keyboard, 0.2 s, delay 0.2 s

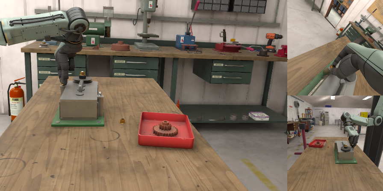R -299 257 1112, 0 100 0, -47 0 88, 3, tips 20 41 148, 21 70 151, 9 54 76, -13 52 67. Base. Camera 364, 1 26 96, 100 -6 0

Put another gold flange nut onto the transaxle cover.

> e18 x3
